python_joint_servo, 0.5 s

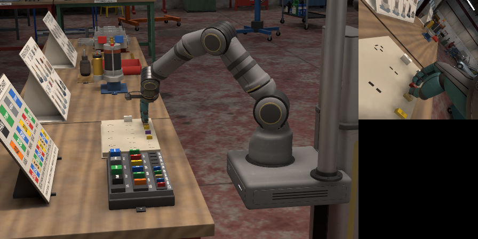R joints 19 31 -22 98 -40 34 84, 415 -374 17, 0 -7 -100, 1 -100 7, 14, tips 13 26 105, 20 53 106, 6 53 105. Torso joints 444. Base. Camera 534 1672 628, -11 -95 -29, -99 12 -1
arm.servo_j([0.336, 0.543, -0.378, 1.702, -0.707, 0.590, 1.468])
arm.gripper.move(0.014)
arm.move_thumb(0.013, 0.026, 0.105)
arm.move_index(0.020, 0.053, 0.106)
arm.move_middle(0.006, 0.053, 0.105)
torso.move(0.444)
base.move(0.000, 0.000, 0.000)

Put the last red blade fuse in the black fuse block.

arm.gripper.move(0.000)
arm.move_thumb(0.013, 0.035, 0.104)
arm.move_index(0.020, 0.042, 0.106)
arm.move_middle(0.006, 0.044, 0.105)
base.move(0.000, 0.000, -0.001)
